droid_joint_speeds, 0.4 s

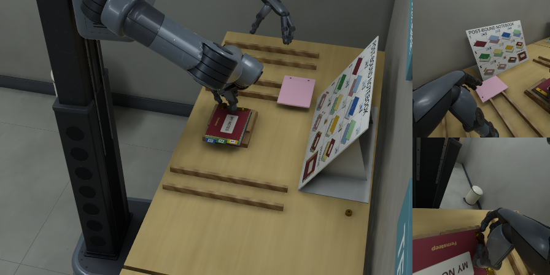R joints 66 31 -103 103 95 -34 -57, 329 56 44, 3 -1 -100, -62 78 -2, 16, tips 17 24 108, 26 69 109, 6 44 75, -13 40 67. L joints -16 67 -8 118 84 -43 6, 436 299 158, -17 -45 -88, -96 27 5, 96, tips 17 12 122, 29 -105 124, 6 -107 125, -18 -107 121. Torso joints 850. Base. Camera 551 -1443 1288, -14 73 -67, 98 17 -2

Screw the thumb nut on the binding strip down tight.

[0.07, -0.60, 0.16, -0.66, 0.46, -1.25, -1.72, 0.84, 0.000, 0.000, 0.000, 0.000, 0.000, 0.000, 0.000, 0.000, 0.000, 0.000, 0.000, 0.000, 0.01, -0.01, -0.01, -0.01, 0.01, 0.00, -0.01, 0.00, 0.000, 0.000, 0.000, 0.000, 0.000, 0.000, 0.000, 0.000, 0.000, 0.000, 0.000, 0.000, 0.003, 0.000, 0.000, 0.000]
